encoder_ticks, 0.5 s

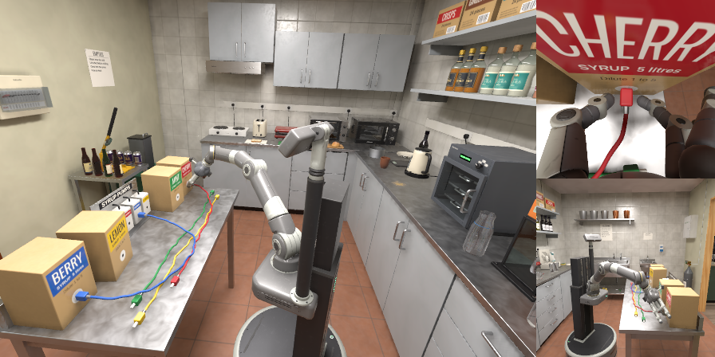R joints 34 46 13 52 0 63 24, 839 -296 74, 60 13 -79, 25 -97 3, 38, tips 0 -31 175, 30 124 157, 0 30 178, -30 125 157. Torso joints 535. Base. Camera -214 890 736, 37 -85 -37, -91 -41 4
2440,2567,2197,2644,2046,2766,2319,38,0,-31,175,30,124,157,0,30,178,-30,125,157,535,0,0,2048

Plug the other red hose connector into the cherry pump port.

2478,2464,2210,2740,2048,2807,2265,38,0,-31,175,30,124,158,0,31,177,-30,125,156,535,0,0,2048
